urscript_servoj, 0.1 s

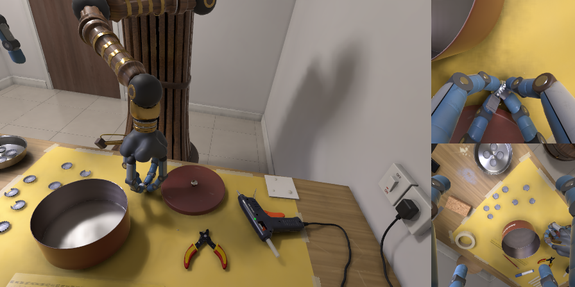R joints 29 107 -87 74 105 -98 -43, 791 -140 379, 0 0 -100, 0 100 0, 195, tips 0 -110 179, 109 0 179, 0 109 179, -109 0 179. L joints -49 85 105 96 -75 -69 23, 751 195 26, 17 0 -99, -29 -96 -5, 21, tips 0 19 179, 21 0 178, 0 -22 178, -15 0 175. Torso joints 254. Camera 1242 381 559, -82 1 -58, -8 99 13
servoj([0.4977, 1.8599, -1.5131, 1.2907, 1.8323, -1.7018, -0.7518]) # right
rq_move(0) # right
set_thumb([0.000, -0.110, 0.179]) # right
set_index([0.109, 0.000, 0.179]) # right
set_middle([0.000, 0.109, 0.179]) # right
set_ring([-0.109, 0.000, 0.179]) # right
servoj([-0.8619, 1.4769, 1.8404, 1.6679, -1.3026, -1.1994, 0.3959]) # left
rq_move(228) # left
set_thumb([0.000, 0.019, 0.179]) # left
set_index([0.021, 0.000, 0.178]) # left
set_middle([0.000, -0.022, 0.178]) # left
set_ring([-0.015, 0.000, 0.175]) # left
set_torso([0.254])

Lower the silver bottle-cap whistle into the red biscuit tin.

servoj([0.4988, 1.8604, -1.5125, 1.2924, 1.8326, -1.7017, -0.7510]) # right
servoj([-0.8749, 1.5048, 1.8078, 1.6980, -1.3291, -1.2318, 0.3930]) # left
rq_move(247) # left
set_thumb([0.000, 0.013, 0.176]) # left
set_index([0.015, 0.001, 0.175]) # left
set_middle([0.002, -0.014, 0.174]) # left
set_ring([-0.014, 0.000, 0.175]) # left
